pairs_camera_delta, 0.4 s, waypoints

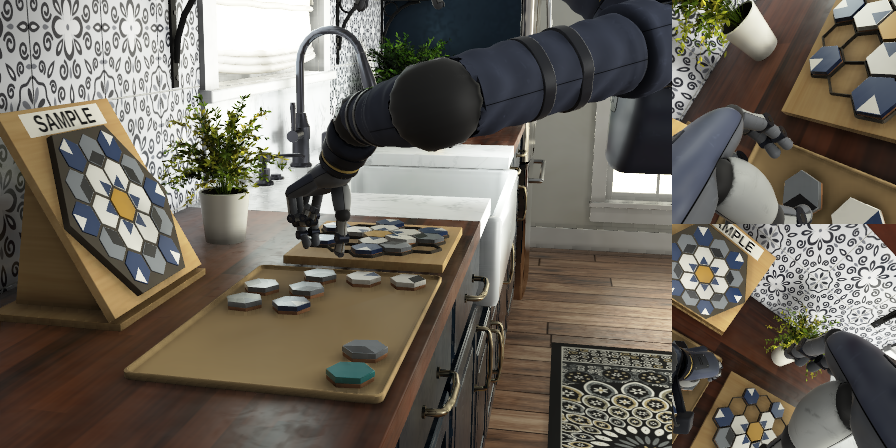R 91 -326 1295, 0 98 21, -96 -6 28, 96, tips 15 -12 123, 21 106 124, 4 106 125, -13 107 122, -28 104 102. L -17 28 1332, 0 98 22, 61 17 -77, 56, tips 15 -11 125, 24 -82 126, 7 -82 125, -10 -40 66, -21 -39 59. Camera 1283, 0 -98 -21

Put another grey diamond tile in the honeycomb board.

R: position x=-1 y=+0 z=+0 rotation rx=+0.0 ry=-0.6 rz=-0.1 | L: position x=-6 y=+6 z=-11 rotation rx=-0.2 ry=+0.0 rz=-0.1 grip=+1 thumb thumb_x=+0 thumb_y=+0 thumb_z=+0 index index_x=+0 index_y=-1 index_z=+0 middle middle_x=+0 middle_y=+0 middle_z=+0 ring ring_x=+0 ring_y=-1 ring_z=-1 little little_x=+0 little_y=+0 little_z=-1
